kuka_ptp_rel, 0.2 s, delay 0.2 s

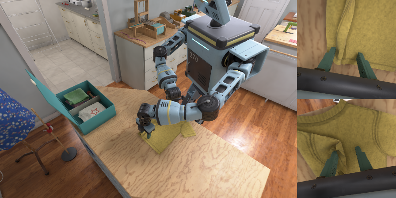R joints 88 -16 -107 69 86 -67 64, 349 180 23, -5 10 -99, -39 91 11, 42. L joints 84 28 -90 63 79 -76 59, 567 231 20, 0 1 -100, -38 93 1, 50. Torso joints 502. Base. Camera 737 704 818, -27 -66 -70, -93 37 0

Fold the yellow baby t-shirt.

R: PTP_REL {A1 -0.18, A2 -0.10, A3 0.31, A4 -0.23, A5 0.06, A6 0.25, A7 -0.24}
L: PTP_REL {A1 -0.03, A2 0.57, A3 0.07, A4 0.56, A5 -0.07, A6 -0.03, A7 -0.01}
